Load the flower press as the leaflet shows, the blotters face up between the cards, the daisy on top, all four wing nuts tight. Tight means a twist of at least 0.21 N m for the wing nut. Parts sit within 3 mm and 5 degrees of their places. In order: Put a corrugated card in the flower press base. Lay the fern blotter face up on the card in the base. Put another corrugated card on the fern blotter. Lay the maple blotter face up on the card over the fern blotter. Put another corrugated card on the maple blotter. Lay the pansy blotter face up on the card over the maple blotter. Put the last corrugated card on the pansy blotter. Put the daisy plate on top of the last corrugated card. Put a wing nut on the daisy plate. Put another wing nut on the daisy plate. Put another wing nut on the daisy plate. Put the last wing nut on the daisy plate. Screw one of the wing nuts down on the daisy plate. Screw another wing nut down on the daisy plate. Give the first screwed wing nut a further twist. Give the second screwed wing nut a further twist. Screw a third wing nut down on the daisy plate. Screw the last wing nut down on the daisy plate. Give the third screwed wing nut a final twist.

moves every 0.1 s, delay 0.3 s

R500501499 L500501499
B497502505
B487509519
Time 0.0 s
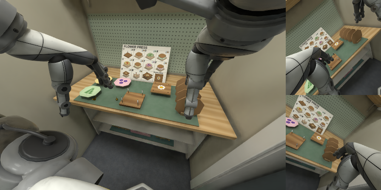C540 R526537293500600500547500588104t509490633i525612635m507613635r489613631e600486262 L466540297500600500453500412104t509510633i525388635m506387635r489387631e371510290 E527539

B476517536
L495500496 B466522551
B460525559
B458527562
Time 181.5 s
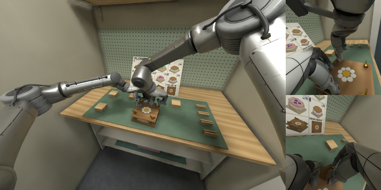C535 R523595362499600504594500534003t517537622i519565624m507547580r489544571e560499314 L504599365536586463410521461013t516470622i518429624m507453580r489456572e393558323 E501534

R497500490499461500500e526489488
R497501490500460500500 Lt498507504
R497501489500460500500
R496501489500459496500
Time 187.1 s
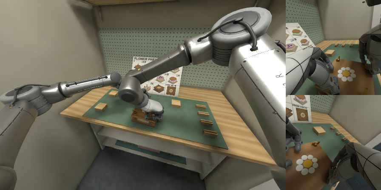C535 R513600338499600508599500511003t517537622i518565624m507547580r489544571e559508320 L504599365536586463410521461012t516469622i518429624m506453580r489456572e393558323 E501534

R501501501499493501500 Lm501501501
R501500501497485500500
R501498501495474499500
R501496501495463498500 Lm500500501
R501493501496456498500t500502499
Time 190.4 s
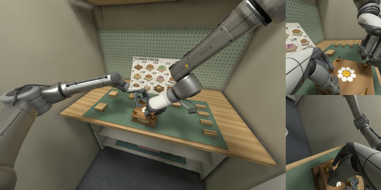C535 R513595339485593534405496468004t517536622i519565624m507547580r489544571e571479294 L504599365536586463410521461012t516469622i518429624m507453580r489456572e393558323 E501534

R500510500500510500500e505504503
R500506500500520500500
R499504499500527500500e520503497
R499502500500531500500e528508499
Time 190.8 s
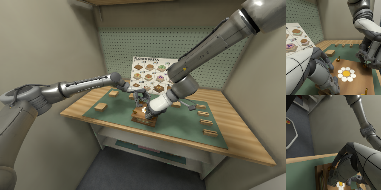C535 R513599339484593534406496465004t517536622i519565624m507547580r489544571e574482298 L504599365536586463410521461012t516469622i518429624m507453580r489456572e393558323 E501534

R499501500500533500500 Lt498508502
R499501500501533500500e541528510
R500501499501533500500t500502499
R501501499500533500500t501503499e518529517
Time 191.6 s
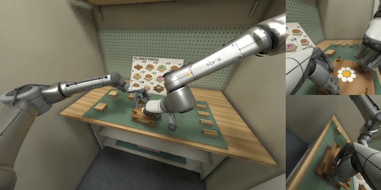C535 R514600339518593532417497556005t517535622i519566624m507547580r489544571e591497304 L504599365536586463410521461012t516470622i518429624m507453580r489456572e393558323 E501534

R500501501494533508500t501503499i500498499
R501501501493533511500
R501501501494533512500i500497499e494504506
R501501501495533513500t501504499
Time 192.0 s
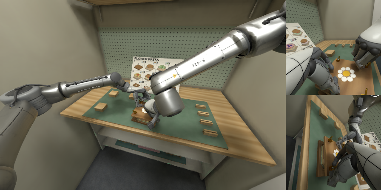C535 R514600339523596515454497589005t517536622i519566624m507547580r489544571e583498309 L504599365536586463410521461012t516470622i518429624m507453580r489456572e393558323 E501534

R501501500497533513500i499497499 Lt499507503
R501501500499533512500
R500501500500533507500e481501506
R500501500500533502500 Lm500500503
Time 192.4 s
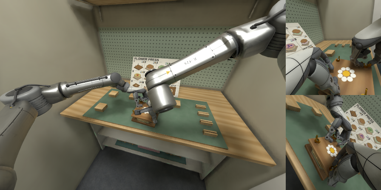C535 R514600339506600500503500600004t517536623i518565624m507547580r489544571e582501311 L504599365536586463410521461012t516469622i518429624m507453580r489456572e393558323 E501534

R499501500500533500500t501504499
R499501500500532499500
R499502500500531499500
R499502500500530500500t501505498e478504505
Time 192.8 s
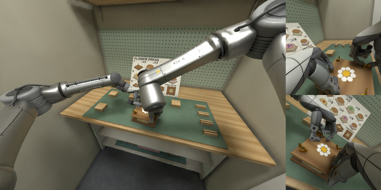C535 R514600338499600500551501586004t517536623i518565624m507547580r489544571e573502315 L504599365536586463410521461012t516469622i518429624m507453580r489456572e393558323 E501534

R499501500500521500500t501505498
R500501500499511499500
Ri500498500 Lm499500502
R500501501500501500500
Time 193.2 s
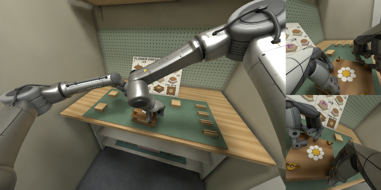C535 R514600338499600500581501559004t517536622i518565624m507547580r489544571e564504317 L504599365536586464410521461012t516469622i518429624m507453580r489456572e393558323 E501534

hold
hold
R500501501501505501500i500496499
R500501500502510501500t500507498i501493497m500500498r500500498
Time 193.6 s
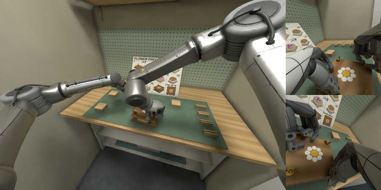C535 R514600338500600500583500555003t517537622i518565624m507547580r489544571e563504317 L504599365536586464410521461012t516469622i518429624m506453580r489456572e393558323 E501534

R500501500502515501500t501510496i502490495m500500496r500500497 Lm500500502
R500501500503519502500t501510497i502491496r500500497
R500501500504521502500t501509497m500500497r500500497
R500501500504521501500t501509497i501493497m500500497r500500497
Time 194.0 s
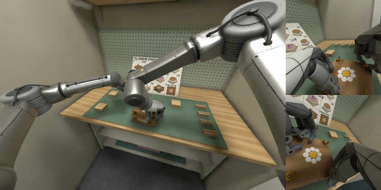C535 R514600338499600502590500544002t517537622i519563623m507547578r489544569e562505318 L504599365536586463410521461012t516469622i518429624m506453580r489456572e393558323 E501534

R500501501503520501500t501508497m500500497r500500497
R499501501503518501500t501508497i501494497m500500497r500501497 Lm500500502
R500501501502513500500t501507498i501494498m500500497r500501497
R500501501501507500500t501507498m500500497r500501497
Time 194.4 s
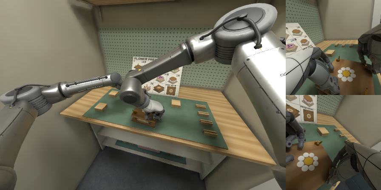C535 R514600338498600508599500514001t517537622i519563623m507547574r489544566e559507319 L504599365536586463410521461012t516469622i518429624m506453580r489456572e393558323 E501534

Rt501507498m500500497r500501497
Ri500495498m500501497
Rt501506498i500496498r500501498
Rm500501499r500501499
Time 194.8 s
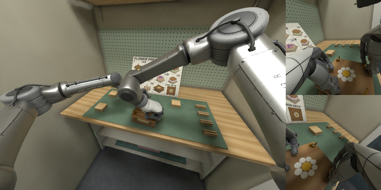C535 R514600338500599511600500502002t517537623i519563624m507547570r489545562e558508320 L504599365536586463410521461012t516469622i518429624m507453580r489456572e393558323 E501534

R500501501500501500500t501505498 Lt499507503
R500501501501504500500i501496499m500500501r500500501 Lm500499502
R500501500502509500500
R500501500503514500500t501506498i501496498
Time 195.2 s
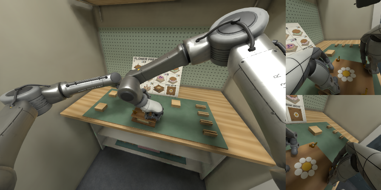C535 R514600338500599510600500501002t517537622i519563623m507548568r489547560e558508320 L504599365536586463410521461012t516469622i518429624m507453580r489456572e393558323 E501534

R500502501503517500500e494502501
R500502501502518500500
R500501501501519500500
R500501501500520500500t501508497i500495498m500501499
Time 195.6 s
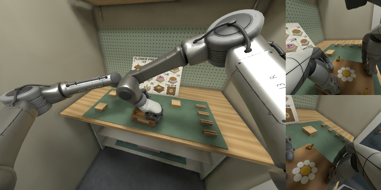C535 R514600338503599514598500483002t517537622i519563623m507548569r489546561e556509320 L504599365536586463410521461012t516469622i518429624m507453580r489456572e393558323 E501534

R500501501500519501500i500494498r500500499
R500501501500515501500 Lm500500502
R500501501500511500500
R500501501500506500500
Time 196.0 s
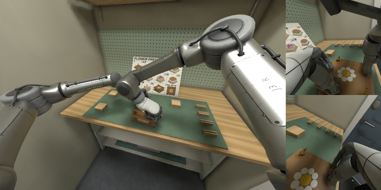C535 R513600338507599514590500456002t518538622i519563623m507549568r489546561e556512322 L504599365536586463410521461012t517469622i518429624m507453580r489456572e393558323 E501534

Lt498507504
Rt501506498i501495498
hold
Ri501496498 Lm500500502
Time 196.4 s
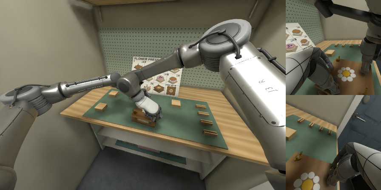C535 R513600338508599513585500447002t518538622i519563624m507549568r489546560e556513322 L503599365536586463410521461012t516469622i518429624m507453580r489456572e393558323 E501534

R501501501500504500500
R501501501500509501500t501505498 Lt498508503
R501501501500514501500r500500501
R500501501500518500500 Lm500500501
R500501501500520500500t501506497i500495498
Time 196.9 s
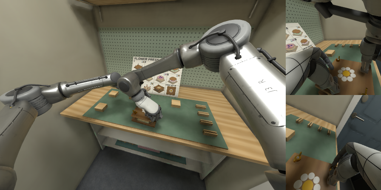C535 R513600338509599512581500441003t518538622i519564623m507549568r489546560e556514323 L504599365536586463410521461011t516469623i518429624m507453581r489456572e393558323 E501534

R501501501500520500500t501507497r500500499 Lt498509502
R501501501500520500500i500494498e506503501
R500501501500520501500t501508497i501493498
R501501501501520501500
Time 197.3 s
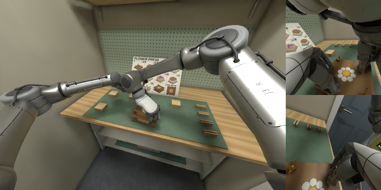C535 R513600338512599509562500421003t518538622i519564623m507549568r489546561e558517324 L504599365536586463410521461011t516469622i518429624m507453581r489456572e393558323 E501534

R501501501500519501500 Lm499500501
R501501501500516500500
R501501501500512500500t501507497i501495498
Rt501507498
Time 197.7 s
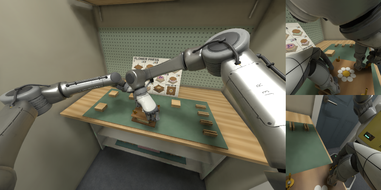C535 R513600338514599506536500407002t518538622i519563624m507549568r489546560e562518324 L504599365536586463410521461012t516469622i518429624m507453580r489456572e393558323 E501534

Rt501505498r500500501
Rm500499501 Lt498509503
Rm500499502r500500502
R501501500500502500500 Lm500499501
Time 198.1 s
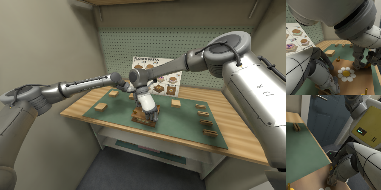C535 R513600338515599504527500404003t517537622i519563624m507549568r489546561e563519324 L504599365536586463410521461012t516469622i518429624m506453580r489456572e393558323 E501534

R501501501500505500500
R501501501501509501500
R501501501501514501500m500500501r500499501
R501501501500519500500 Lm501500502
R501501501500521500500t501508498
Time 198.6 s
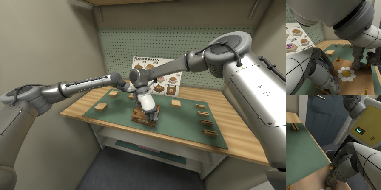C535 R513600338515599503520500402003t517536622i519563624m507548570r489546562e564519324 L504599365536586463410521461012t516469622i518429624m506453580r489456572e393558323 E501534

R502501502500520501500t501510498i500493497
R502502502500516501500t501511497
R502502501500512501500t502514496i499491496m500500499r500500499
Rt502515495i501491495r500501499
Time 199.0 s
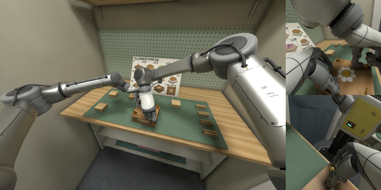C535 R513600339515599500496501400008t516532623i521564624m507548571r489545563e569521324 L504599365536586463410521461012t516469622i518429624m507453580r489456572e393558323 E501534

Rt502515495m500501498r500501498 Lm499500501
Rt502514495i501491496 Lt498508503
R498501499500501500500t501515495m500500498
R498501499500500500500t502518494i501488494m500500499
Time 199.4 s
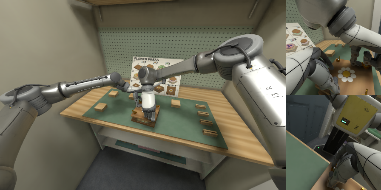C535 R514600339514599498486500401008t517533624i520564624m507549569r489546561e572521324 L503599365536586463410521461012t516470622i518429624m507453580r489456572e393558323 E501534

R498501499500494500500t502518494i501487494m500499501r500500501e492497500
R498501499500486500500t502519493i501486493 Lm500499502
R498500498501477499500t502520493m500500502r500499502 Lt498507503
R498500498501471500500t502521493i502485493
R498501497500468500500t502521492i503484492m500500501
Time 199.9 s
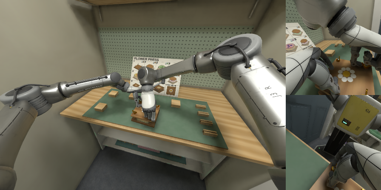C535 R514600339515599499495500400007t517533624i519564623m507548569r489546562e569520324 L503599365536586463410521461012t516470622i518429624m507453580r489456572e393558323 E501534

R498501497500469500500t502522491i503483491 Lm499499502
R499500498501477499500t502523491r500500499
R501501500501487499500t501518493i504484492
Rt501518493i504483491m500500499r500501499
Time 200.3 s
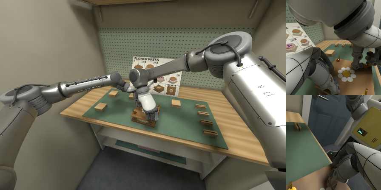C535 R513600338513599505539500408001t518538622i519562623m507548570r489545563e562519324 L504599365536586463410521461012t516469622i518429624m507453580r489456572e393558323 E501534

R500501500500501500500t501519492i504482490r500501499
R500501500500509500500t501520491i504481489
R501501501500515500500t500520491m500501499e506501500 Lm500500502
R501501501500519500500t500516493i503485492m500501498r500500499
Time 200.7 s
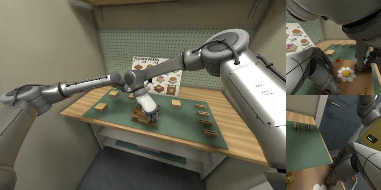C535 R513600338513599507548500412001t518538623i519562623m507548570r489546562e560518324 L504599365536586463410521461012t516469622i518429624m506453580r489456572e393558323 E501534

R501501501500520500500t499513495i502488494
R501501501500515501500t499516493i502486492 Lm501500502
R501501501500509501500t501514494i501489494
R501501501500506501500t501512496i501492496m500499502r500500501
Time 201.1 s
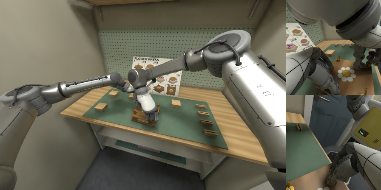C535 R513600338515599504524500403002t517537623i520561623m507549568r489546561e563519324 L504599365536586463410521461012t516469622i518429624m506453580r489456572e393558323 E501534

Rt501509498i500497499m500499504r500499503 Lm500500501
Rt501508498m500499505r500498504
Rt501508498m500499505r500498504
R501502501500501501500t501508498r500499503 Lm499500501
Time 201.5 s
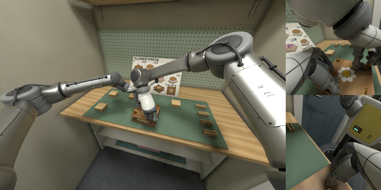C535 R513600338515599502517500401003t517535623i520561623m507548569r489546562e565520324 L504599365536586463410521461012t516469622i518429624m507453580r489456572e393558323 E501534

R501502500500497500500t501507498i500498499m500500503r500500503 L500507498
R500501499500491500500t500503499i499502500m500500504r500500504 L499504498t498508503
R500501499500481501500t500501499i499504500m500500506r500499505 L499503498
R501500498501474501500i499504501
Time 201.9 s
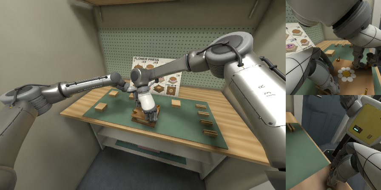C535 R513600338515599503520500402003t517535623i520561623m507547575r489544566e564519324 L503599365536586463410521461012t516469622i518429624m507453580r489456572e393558323 E501534

R501494498501474500500i499503501e488488496
R500489499500477499500e489485494 Lm500500499
R500485500502478499500
R500484501504477498500i500499500
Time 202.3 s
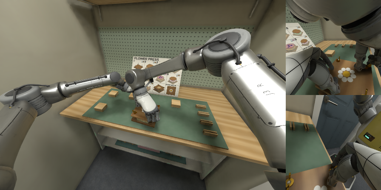C535 R513598338512599508552501415004t517536622i519565624m507547580r489543571e560516323 L503598364536585463410521461013t516470623i518429624m506453581r489456572e393558322 E501534

R500486502506472498500
R500490503507466497500 Lt499506501
R501492504507464497500 L500502498
R501492504507463497500e501477487 L500499498
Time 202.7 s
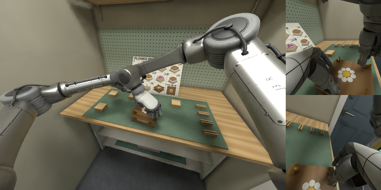C535 R513592339510598518580503440004t517536622i519565624m507547580r489543571e557508319 L503598364536585463410521461013t516470623i518429624m506453580r489456572e393558322 E501534

R502493503507462497500e506477486 L499492498501499500500
R503493503508463497500e512480486 L498485499502496502500t500502500
R504493503508463498500e518482486 L495483501505489505500t501496499
R504494504507464498500 L493485503508483507500t501494498
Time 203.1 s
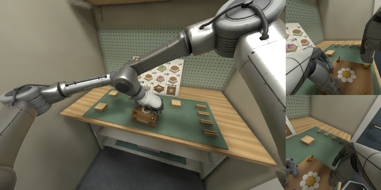C535 R513588341500595530600503492004t517536622i519565624m507547580r489543571e557499314 L503597364536586463411521461018t515475624i518429624m506453580r489456572e392557322 E501534

R504495503506467498500 L492489504510480509500e489449486
R504496503505470498500 L492494504510478509500e494453487
R505497503505471498500 L494495501511478509500e495476491
R505498504506468498500 L494495500511478510500
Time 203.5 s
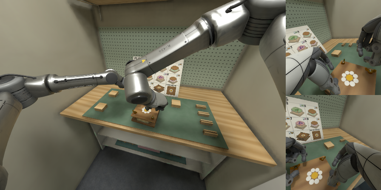C535 R514585344485592536589497545004t517536622i519565624m507547580r489543571e567492308 L500591367534592480419517443013t516471622i518429624m506453580r489456572e388540318 E501534

R506499506507465498500 L495495502511479508500
R506500506507463498500e551504484 L497496502508485505500
R506501506506462498500e553508482 L499498500504492503500
R506503507506463498500e552513482
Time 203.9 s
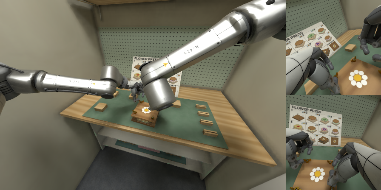C535 R515584346472590533558489581004t517536622i519565624m507547580r489543571e582491303 L497588369524597504439518423013t516470622i518429624m506453580r489456572e386536316 E501534

R505508510506464498500e545517485
R502515513506465498500e534520493
R500522514505470499500e521521503
R500527513503480500500e512525511
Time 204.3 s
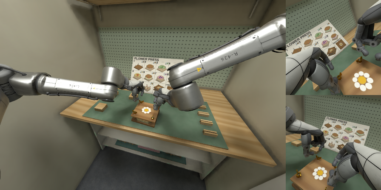C535 R516585349460589521505479598004t517536622i519565624m507547580r489543571e602496296 L496588369521597509444520419013t516470622i518429624m506453580r489456572e387536316 E501534

R499528509502489500500e511531515
R500524504e511530513
R501518501e508523509
R501513500
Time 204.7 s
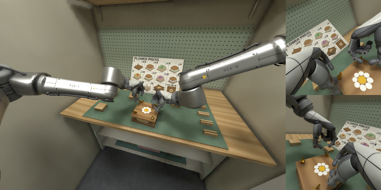C535 R516595354457590512473474593004t517536622i519565624m507547580r489543571e608506299 L496588369521597509444520420013t516470622i518429624m506453580r489456572e387536316 E501534

R500508499500500501500
R500508500
Rt500498502
Rt499497503
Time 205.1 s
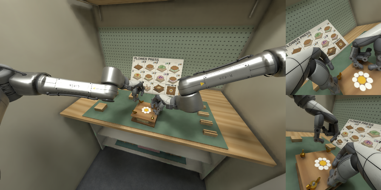C535 R516600355457589512472474592002t518538621i519565624m507547580r489543571e611512302 L496588369521597509444520420013t516470622i518429624m506453580r489456572e387536317 E501534

hold
Rt499496503
hold
Rt499495504
hold
Rt499494504 L500501501
hold
Rt499493504
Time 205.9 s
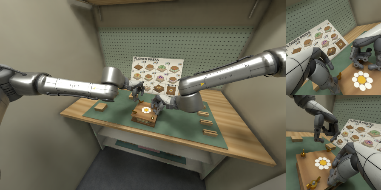C535 R516600355456589512472474592002t518538621i519565624m507547580r489543571e611511302 L496588369521597509444520420013t516470622i518429624m506453580r489456572e387537317 E501534

hold
Rt499492504
hold
Lt501494501i500494502m500500504r500501500
Rt498492504 Lt504474502i499467506m499496524r500502513
Rt498491504 Lt509447495i500439497m497456553r497484544
Lt511439483i510429480m498398537r494432555
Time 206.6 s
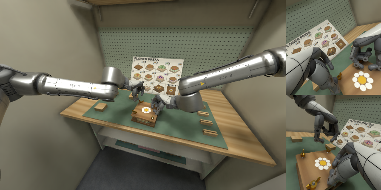C535 R516600355456589512472474592002t518538622i519565624m507547580r489543571e611511302 L496588370521597509444520420012t516469622i518428624m506453581r489456572e387537317 E501534

Lt510453479i509451477m499392506r492390520
Rt498490504 Li510477484m501429480r495406490
Lt502492494r499460484
Lt499502502i500507507r500493495
